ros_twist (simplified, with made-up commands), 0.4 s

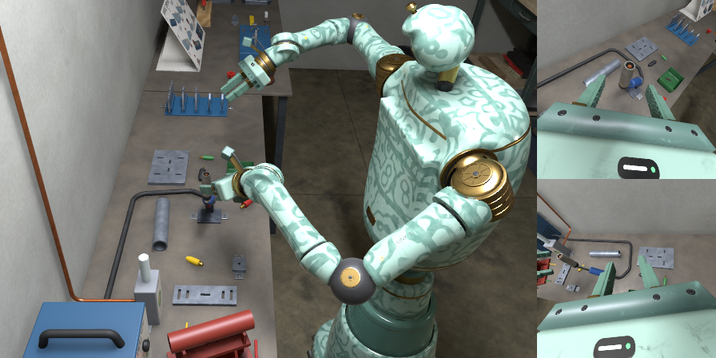R 485 -383 324, 80 16 -58, 19 -98 -1, 40. L 545 -85 233, 44 -72 -54, -86 -52 -1, 70. Base. Camera 635 945 1067, -17 -77 -62, -98 17 5

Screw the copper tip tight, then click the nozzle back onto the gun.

right_twist: {linear: {x: 0.000, y: 0.000, z: 0.000}, angular: {x: 0.00, y: 0.00, z: 0.00}}
right_gripper: {position: 0.040}
left_twist: {linear: {x: -0.050, y: 0.083, z: 0.065}, angular: {x: 0.00, y: 0.00, z: 0.00}}
left_gripper: {position: 0.070}
cmd_vel: {linear: {x: 0.000, y: 0.000}, angular: {z: 0.000}}
